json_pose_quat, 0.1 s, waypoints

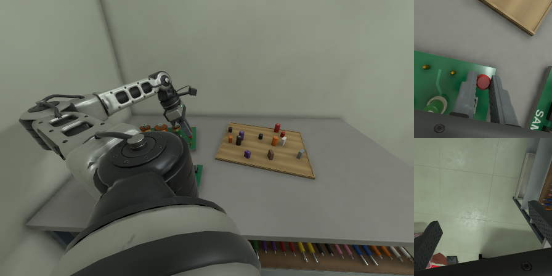R 353 -196 374, 0 0 -100, 0 100 0, 110. L 168 621 79, 39 -10 -92, -26 -97 -1, 17. Base. Head 72 33. Camera 68 85 407, 26 79 -55, 95 -31 0
{"right": {"position": [0.353, -0.196, 0.374], "rotation": [0.000, 0.000, 1.000, 0.000], "gripper": 0.110}, "left": {"position": [0.168, 0.621, 0.079], "rotation": [0.024, 0.970, -0.128, 0.204], "gripper": 0.017}, "base": [0.000, 0.000, 0.000], "head": [1.256, 0.582]}

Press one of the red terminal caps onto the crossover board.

{"right": {"position": [0.353, -0.197, 0.374]}, "left": {"position": [0.169, 0.621, 0.080], "rotation": [0.028, 0.970, -0.129, 0.205], "gripper": 0.000}, "head": [1.245, 0.584]}
